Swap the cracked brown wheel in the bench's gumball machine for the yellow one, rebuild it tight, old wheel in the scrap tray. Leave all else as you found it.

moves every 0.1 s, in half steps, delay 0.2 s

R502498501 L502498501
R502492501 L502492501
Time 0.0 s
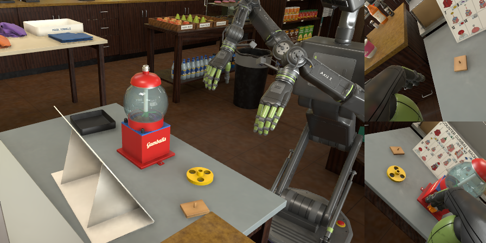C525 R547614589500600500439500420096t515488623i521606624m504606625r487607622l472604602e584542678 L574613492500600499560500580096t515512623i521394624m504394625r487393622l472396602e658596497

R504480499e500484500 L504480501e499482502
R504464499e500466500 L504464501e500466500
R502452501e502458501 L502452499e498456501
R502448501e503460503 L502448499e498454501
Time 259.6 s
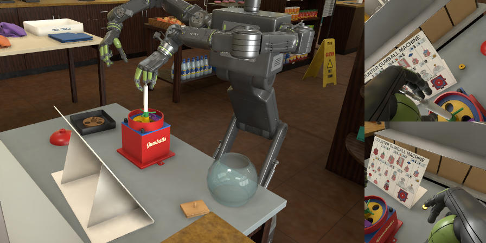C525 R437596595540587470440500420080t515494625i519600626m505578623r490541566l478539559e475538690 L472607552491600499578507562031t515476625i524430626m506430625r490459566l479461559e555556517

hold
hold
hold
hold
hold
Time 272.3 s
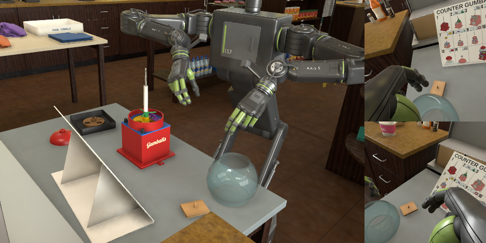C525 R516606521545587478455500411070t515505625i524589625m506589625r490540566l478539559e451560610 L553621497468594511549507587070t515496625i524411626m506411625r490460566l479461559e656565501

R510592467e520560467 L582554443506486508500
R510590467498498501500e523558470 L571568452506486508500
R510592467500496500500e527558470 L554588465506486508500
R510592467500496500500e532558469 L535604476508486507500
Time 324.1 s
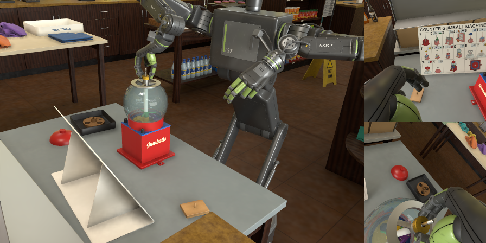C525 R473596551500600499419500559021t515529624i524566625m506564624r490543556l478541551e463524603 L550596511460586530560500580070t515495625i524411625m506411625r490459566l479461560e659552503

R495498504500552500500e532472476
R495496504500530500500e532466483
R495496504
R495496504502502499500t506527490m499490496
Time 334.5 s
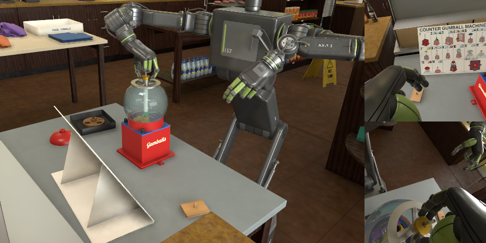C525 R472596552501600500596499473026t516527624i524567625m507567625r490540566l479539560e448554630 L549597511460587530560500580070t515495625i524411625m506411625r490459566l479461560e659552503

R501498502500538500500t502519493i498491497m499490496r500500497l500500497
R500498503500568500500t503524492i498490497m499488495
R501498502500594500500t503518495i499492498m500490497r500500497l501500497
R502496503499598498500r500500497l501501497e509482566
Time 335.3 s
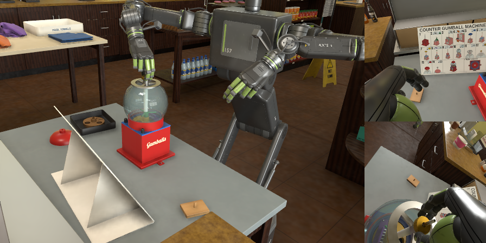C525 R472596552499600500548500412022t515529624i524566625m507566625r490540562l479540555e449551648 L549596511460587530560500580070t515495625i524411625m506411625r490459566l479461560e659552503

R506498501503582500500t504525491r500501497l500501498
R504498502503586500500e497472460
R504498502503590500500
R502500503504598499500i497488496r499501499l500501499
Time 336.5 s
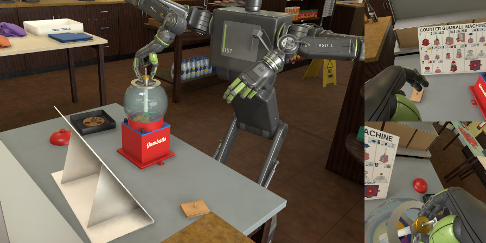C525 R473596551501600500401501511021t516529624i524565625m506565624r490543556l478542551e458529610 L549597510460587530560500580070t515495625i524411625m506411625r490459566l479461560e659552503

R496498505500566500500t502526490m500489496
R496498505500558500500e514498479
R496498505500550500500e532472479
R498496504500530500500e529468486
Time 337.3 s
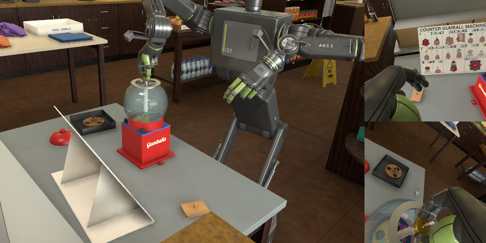C525 R473596551499600500458500591021t515528624i523564625m506565625r490543556l478542551e471518596 L549597510460586530560500580070t515495625i524411625m506411625r490459566l479461560e659552503

R498498507499490498500t500499500i500501500m500501500
R498498504500478500500t500498500i500503500m500503500
R498498504500462500500t500497499i500504500m500504500
R501498504499430498500
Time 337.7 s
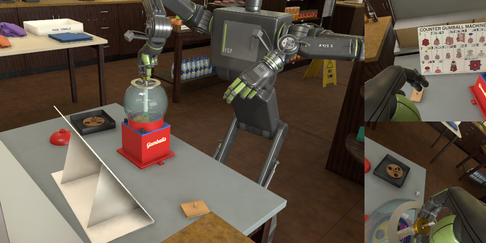C525 R473596551500600500455500589023t515527624i524564625m506565625r490543556l478542551e470518597 L549597511460586530560500580070t515495625i524411625m506411625r490459566l479461560e659552503

R502500503499400498500i500501500e493480540
R502500503499388498500
R502498503499386498500r500499501l500500501e458512571
R502498503497386500500r500499502
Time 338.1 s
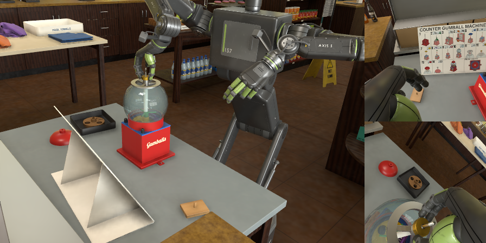C525 R472596551500600500418500557030t515523624i524568625m506569625r490543556l478542551e469516602 L549597511460586530560500580070t515495625i524411625m506411625r490459566l479461560e659552503

R501500504497388500500r500500503l500499503e444548599
R502500503497388500500r500499502l501498502
R504500502497388500500t500500501r500500502l501499502
R504496502497394500500r500499501e476548605
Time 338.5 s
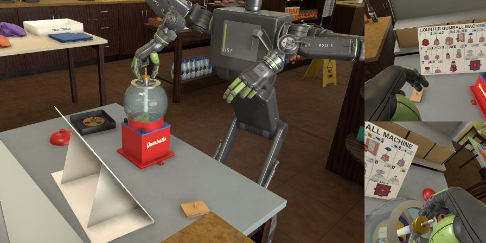C525 R472596552501600500403501476030t515524623i524569625m506569625r490542558l478541552e459521620 L549597511460586530560500580070t515495625i524411625m506411625r490459566l479461560e659552503

R503496500497402500500
R503496500496410501500
R501498502496420501500
R497498500497424500500
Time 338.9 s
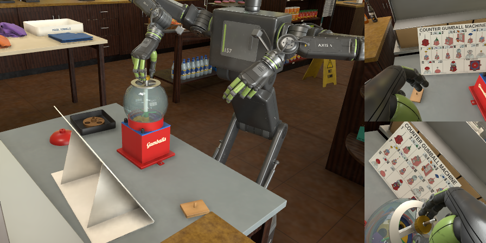C525 R472596552500600501450501414031t515523624i524569625m506570625r490542560l479540554e453532642 L549596511460587530560500580070t515495625i524411625m506411625r490459566l479461560e659552503

R497498500498426501500e491544514
R497498500498426501500e485560504
R497500502498426501500i500501500r500500502l500500502e486558488
R497498502498420501500m500501500r500500503l500500503e487552472
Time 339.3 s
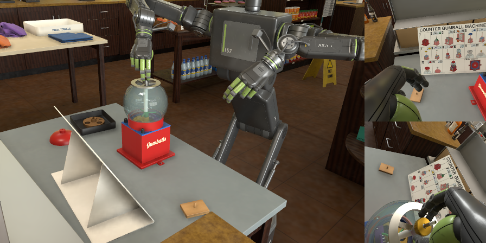C525 R472596552500600500506500400030t515524624i524568625m506569625r490541560l479540554e452540650 L549596511460587530560500580070t515495625i524411625m506411625r490459566l479461560e659552503

R500498503500410503500r500500503e487544450
R501500502500400503500
R503498500498392501500r500500502l500500502
R503498500500406500500
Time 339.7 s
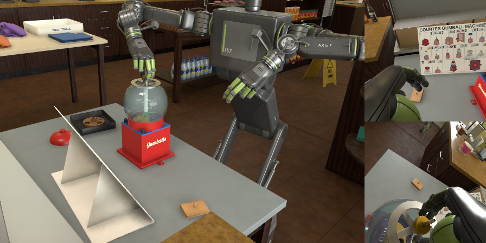C525 R472596552500600500555500417031t515524624i524569625m506569625r490541562l479540557e449552644 L549597511460587530560500580070t515495625i524411625m506411625r490459566l479461560e659552503

R503498500500448500500r500500502
Ri500501500r500499501l500499501
Rr500499501
hold
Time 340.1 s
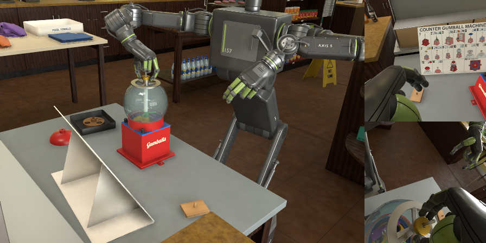C525 R472596551501600500597499474031t515524624i524569625m506570625r490541564l478540559e448555629 L549597510460587530560500580070t515495625i524411625m506411625r490459566l479461560e659552503

hold
R500498500500502500500t500504500i500498500m500497500r500500501l501500500
R500498500500504500500t500505500i500490500m500491500
R501498502500508500500t500505500m500496500
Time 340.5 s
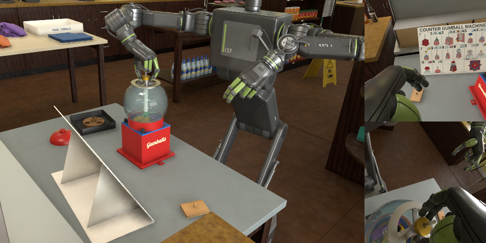C525 R472596552500600500597500474032t515524624i524570625m506570625r490540565l478539559e448555629 L549596511460587530560500580070t515495625i524411625m506411625r490459566l479461560e659552503

R502498503500514500500t500505500i500499500m500495500e500492510
R500498503498524501500t501511497i499498499m500497498r500500499l500500499
R500498503498538501500t503521493i498494497m500492496r500500497l500500497
R500500503500568500500t503525491i498489496m500490495
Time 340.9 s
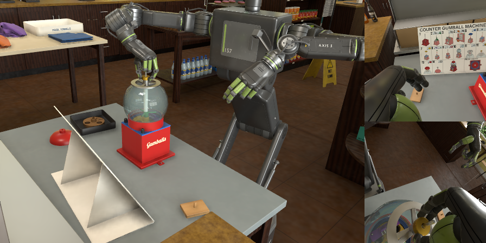C525 R473596552500600500595500468024t515526625i524565626m506565625r490540566l479539560e448554631 L549597511460587530560500580070t515495625i524411625m506411625r490459566l479461560e659552503

R502498503502594499500t502519494i498491497m500491496r500500497
R502496503499596498500r500500497l501501498e509480566
R504496502499590498500t502519494i498490497l501501498
R504496502500586500500t503523492i498488497m500488496r500500497l501501498
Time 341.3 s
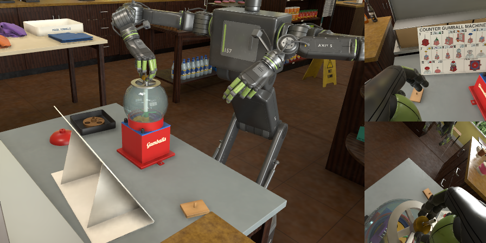C525 R472596552500600501569501428021t515529624i524566625m506565625r490540563l479539557e448553642 L549597511460587530560500580070t515495625i524411625m506411625r490459566l479461560e659552503

R504498502502584499500t504526490i498487496m500487495r500500497l500500498
R506498501502582499500l500500498
R507498502502582499500r499501497l500500498e500476480
R505498504502584499500l500501498
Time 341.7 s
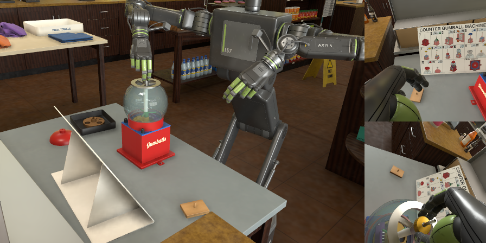C525 R472597552500600500518500402021t514529624i523566625m506565625r491540560l479540555e450550650 L549596511460587530560500580070t515495625i524411625m506411625r490459566l479461560e659552503

R504500502503590500500e499464438
R504500502506600501500
R502500503506608501500t504525491r500501499l500501499
R501500502504612502500e516462378
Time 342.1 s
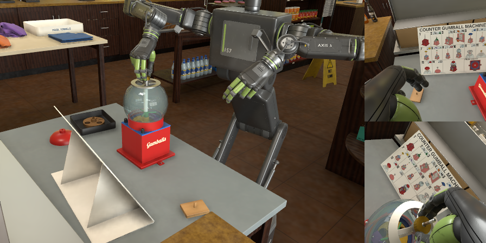C525 R472596552501600499448500414021t515530624i524566625m506566625r490541557l479541552e450544643 L549597511460587530560500580070t515495625i524411625m506411625r490459566l479461560e659552503

R500500503504614502500
R500500503506614501500e540448390
R500500503504614499500e555428404
R498498504503616500500e556436421
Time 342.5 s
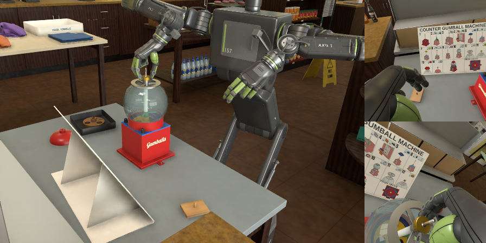C525 R472596551500600499402500479021t516530624i524566625m506565625r490542556l478542551e452537620 L549596511460587530560500580070t515495625i524411625m506411625r490459566l479461560e659552503

R496498505501610502500e544466435
R496498505501588502500e534480455
R496498505500566500500e526484471
R496498505500558500500e518492477
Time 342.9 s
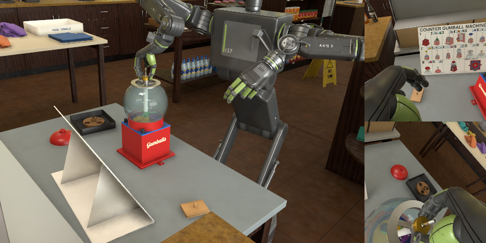C525 R473596551500600500419500559021t516529624i523565625m506564625r490542556l478542551e463525603 L550597510460586530560500580070t515495625i524411625m506411625r490459566l479461560e659552503

R496498505502550499500e530474477
R495498504500530500500e530470483
hold
R496496505500500500500
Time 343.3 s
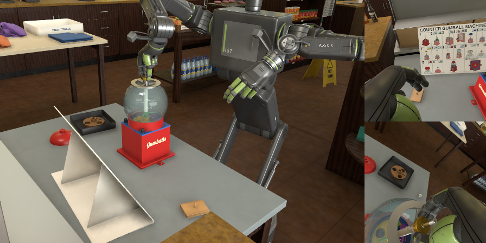C525 R473597551500600500453500588021t516528624i523565625m506564624r490542556l478542551e469520597 L549597511460587530560500580070t515495625i524411625m506411625r490459566l479461560e659552503

hold
Rt502520494i499492498m499492497r500501500
R496498505500494500500t501506498i500498499m500498499
R496498505500488500500t500499500i500501500m500501500r500499500
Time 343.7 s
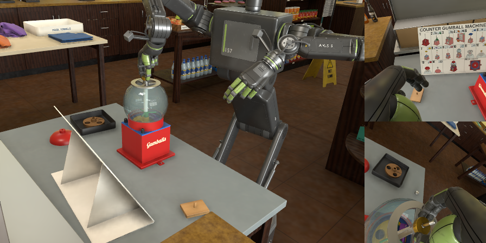C525 R473597551500600500458500591021t515528624i523565625m506564625r490542556l478542551e471518596 L549597511460586530560500580070t515495625i524411625m506411625r490459566l479461560e659552503

R498496504500476500500t500497500i500504500m501504500r500499500
R498498504500458500500t500498500i500504500
R501498504499426498500i500502500
R501498504499400498500i500499500e490482543
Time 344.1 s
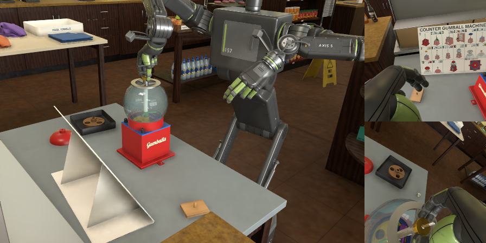C525 R473597551500600500453500588025t515526625i524565625m506565625r490542556l478542551e470518597 L549597511460586530560500580070t515495625i524411625m506410625r490459566l479461560e659552503

R504498505499388498500e476494558
R504500505498386501500e458514571
R502500503497386500500t500499500r500500501l500500501e446534585
R501500502499388498500m500501500l500499501e444546599
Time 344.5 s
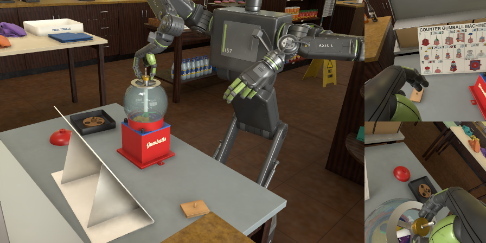C525 R472596552501600500407500537029t516524624i523567625m507568625r490542556l478542551e467516606 L549597511460586530560500580070t515495625i524411625m506411625r490459566l479461560e659552503

R501500502497388500500i500499500
R504498502497388500500
R504496502497394500500e477548607
R503496500496402501500
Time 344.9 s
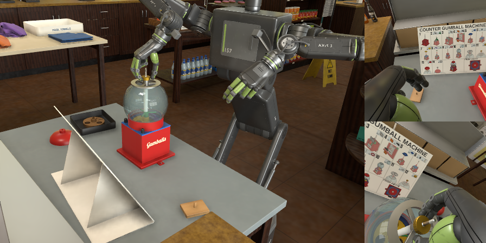C525 R472597552501600500411501454031t516523624i524568625m507569625r490541557l478541552e456524627 L549597511460587530560500580070t515495625i524411625m506411625r490459566l479461560e659552503

R501496502496412501500m500499500
R501498502497420500500
R500498500497424500500m500498500
R497498500498426501500e490548513
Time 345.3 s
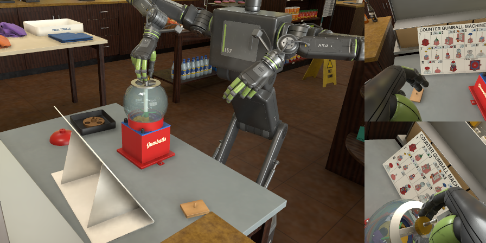C525 R472596552500600500458500409031t516523624i524568625m507570625r490541557l478541552e453534646 L549596511460587530560500580070t515495625i524411625m506411625r490459566l479461560e659552503

R496498501498426501500e486560501
R497500502498426501500i500501500r500500502l500500502e486558488
R498498501500418503500t500501500m500501500r500499504e486554468
R500498503500408503500i500502500l501498505
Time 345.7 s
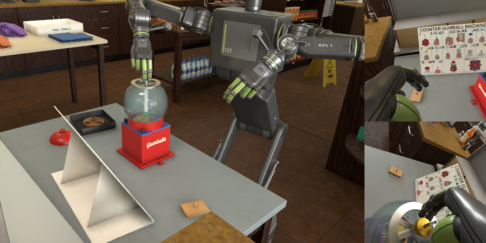C525 R472596552500600500521500402030t516523624i524567625m507568625r490541557l478541552e451544650 L549596511460587530560500580070t515495625i524411625m506411625r490459566l479461560e659552503

R501500502498400501500r500498504l501499503
R502498499498392501500l500500503
R503498500500410500500t499500500r500500502l500500502
R503498500500452500500r500500502l500499502
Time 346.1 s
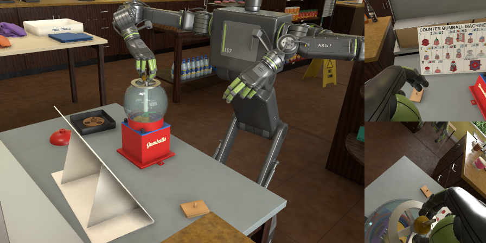C525 R472597552500600500578500437031t516524624i524569625m507569625r490540562l479540556e448553640 L549597511460587530560500580070t515495625i524411625m506411625r490459566l479461560e659552503

Rl501499502
Rr500500502
hold
Rr500501501
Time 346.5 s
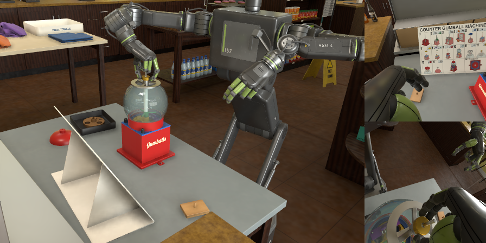C525 R472597551500600500597500475031t515524624i524569625m507569625r490539564l478539558e448554629 L549597511460587530560500580070t515495625i524411625m506411625r490459566l479461560e659552503

Rt500505500i500496500m500496500
R501498502500502500500
R501498502500504500500t500505500m500496500
R500498503500508500500t500503499i499500500m499499500
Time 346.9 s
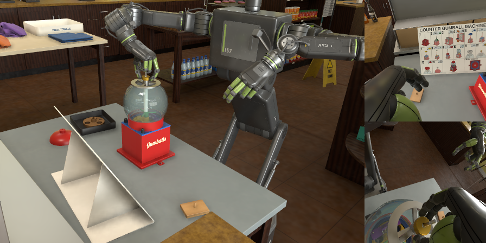C525 R472596552500600500597500475029t515525624i524569625m507568625r490540566l479539559e448554629 L549596511460587530560500580070t515495625i524411625m506411625r490459566l479461560e659552503

R500498503500514500500t501511497i499496499m499495498r500500498l500500499
R501498502500522500500t502519494i499492498m499491496r500500497l500500497
R501498502500534500500t503521494i499491498m500490496
R501498502498564501500i499490497m500489496r500500497e502492556
